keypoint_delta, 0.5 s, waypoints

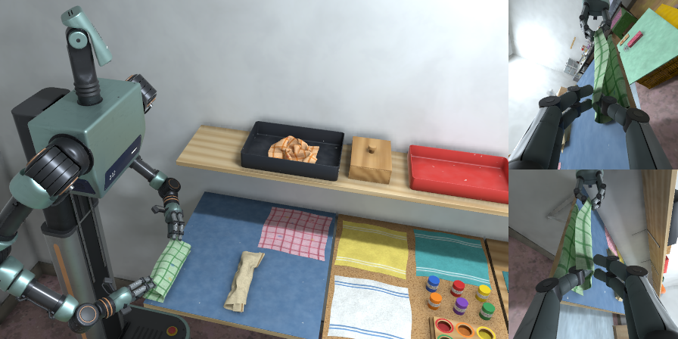R -313 1142 995, 63 23 74, 46 -88 -11, 0, tips 0 -10 145, 12 8 146, -12 7 146. L -261 1143 1218, 23 24 -94, -46 88 11, 0, tips 0 9 145, 12 -8 146, -12 -7 146. Base. Camera 1975, 1 56 83, 100 -2 0

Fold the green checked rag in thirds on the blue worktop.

R489496475494524497516483492t500487501i500514500m500514501 L501496527497522504517484500t500514501i500487500m500486500 B500500500
